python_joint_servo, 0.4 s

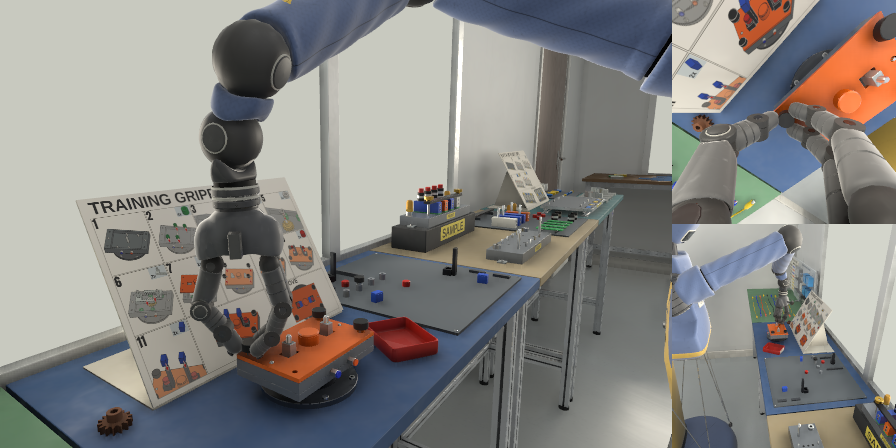R joints 116 -8 -116 97 -59 23 -27, 624 258 78, -2 -2 -100, -74 -67 3, 10, tips 0 -18 176, 15 15 178, -15 14 178. Torso joints 664. Base. Camera 185 646 342, 59 -79 -19, -80 -60 -1
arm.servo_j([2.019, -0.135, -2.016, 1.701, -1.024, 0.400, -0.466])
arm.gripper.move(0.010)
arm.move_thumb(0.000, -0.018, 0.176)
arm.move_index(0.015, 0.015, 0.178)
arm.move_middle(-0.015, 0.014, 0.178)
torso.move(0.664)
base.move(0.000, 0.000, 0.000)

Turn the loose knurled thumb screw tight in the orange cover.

arm.servo_j([1.927, -0.084, -1.912, 1.691, -1.152, 0.338, 0.300])
arm.gripper.move(0.000)
arm.move_thumb(0.000, -0.005, 0.171)
arm.move_index(0.015, 0.007, 0.175)
arm.move_middle(-0.015, 0.004, 0.174)
torso.move(0.663)
